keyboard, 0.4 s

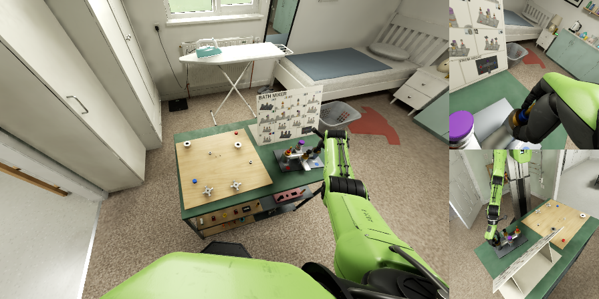R 512 649 499, -7 99 10, 82 0 57, 20, tips 14 22 124, 16 69 125, 7 45 77, -10 40 68. Base. Camera 734, 0 80 60, 100 0 0

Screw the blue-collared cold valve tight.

> x15 thumb -13 11 0 index 13 -10 0
